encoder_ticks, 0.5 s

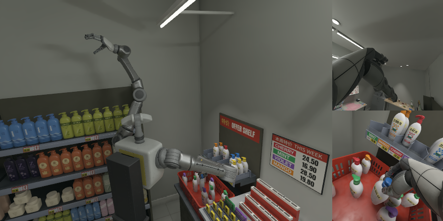R joints 41 59 -62 115 -161 71 -79, 566 -238 852, 17 16 -97, 91 -41 9, 18, tips 16 34 134, 26 68 136, 6 67 135, -11 47 60. L joints 151 15 62 58 143 -57 70, 60 356 2043, -63 76 -17, 57 30 -77, 104, tips 9 10 133, 25 -112 135, 6 -113 135, -11 -113 131. Torso joints 799. Base. Camera -729 -760 1855, 81 54 -25, 54 -84 -7
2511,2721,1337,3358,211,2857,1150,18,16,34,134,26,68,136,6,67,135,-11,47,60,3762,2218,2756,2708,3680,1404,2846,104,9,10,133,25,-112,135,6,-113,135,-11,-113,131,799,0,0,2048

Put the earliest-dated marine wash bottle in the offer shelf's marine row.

2668,2663,1351,3319,383,3312,1498,3,18,56,126,24,56,132,6,58,131,-11,47,60,3761,2217,2755,2712,3680,1406,2847,104,9,10,133,25,-112,135,6,-113,135,-11,-113,131,800,0,0,2048
